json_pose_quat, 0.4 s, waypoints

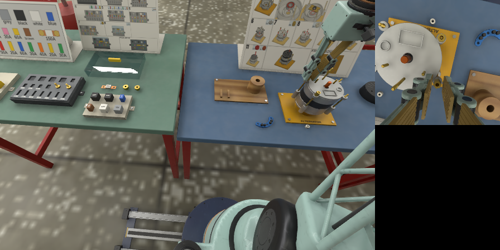R 612 -248 977, 0 0 -100, -6 100 0, 20. Base. Camera 49 214 1443, 53 3 -85, 7 -100 0
{"arm": {"position": [0.612, -0.248, 0.977], "rotation": [0.002, 0.030, -1.000, -0.001], "gripper": 0.020}, "base": [0.000, 0.000, 0.000]}

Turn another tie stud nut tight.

{"arm": {"rotation": [0.002, 0.360, -0.933, 0.000]}}
